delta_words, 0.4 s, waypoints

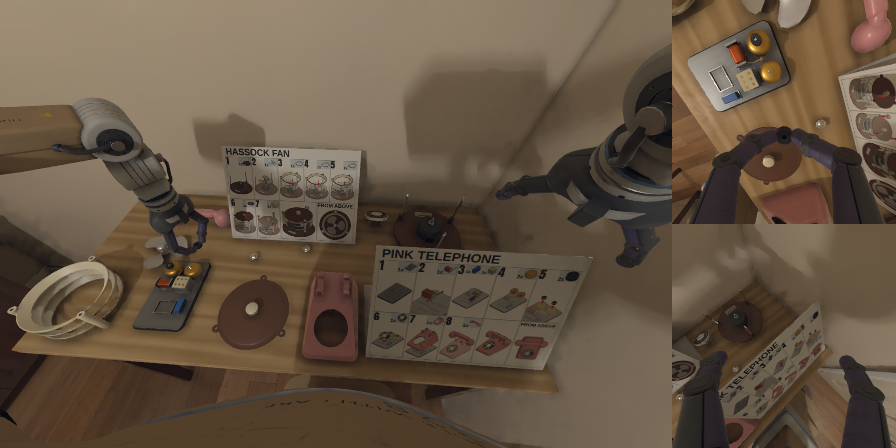R 297 240 204, 40 85 34, 64 0 -77, 126, tips 0 -74 146, 0 74 147. L -350 490 346, 0 100 0, 40 0 92, 13, tips 0 16 145, 0 -14 146. Base. Camera 1460, 0 77 64, 100 0 0

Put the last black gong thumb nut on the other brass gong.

R right 1 away 1 tipaway 0t500500500i500500500 L left 17 down 15 ccw 36 close 13t500487495i500521491 B500500500
